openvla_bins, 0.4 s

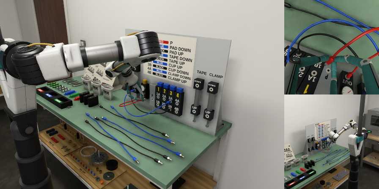R -5 29 1294, 37 70 61, -58 -33 74, 9, tips 0 -12 199, 8 8 198, -3 8 197. Base. Camera 668, 1 -92 -38

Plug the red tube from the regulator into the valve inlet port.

146 134 160 127 98 113 34 128 128 128 128 128 128 128 128 128 128 128 128
